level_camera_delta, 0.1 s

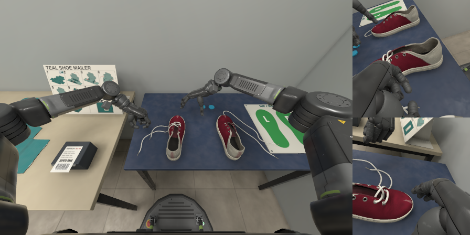R 85 455 448, -12 96 -24, -88 0 47, 96, tips 15 -12 123, 21 106 124, 4 106 125, -13 107 122, -28 105 102. L -176 485 345, 2 94 -35, -99 -2 -11, 6, tips 17 -32 106, 18 -62 108, 7 -44 74, -10 -40 66, -21 -39 59. Base. Head 0 46. Camera 602, 0 76 65, 100 0 0

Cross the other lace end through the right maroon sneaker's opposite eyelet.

R500500500500500500500t500501500i499499500m500500500r500500500l500500500 L487532470491512498499t500500500i500501500m500500500r500500500l500500500 B500500500
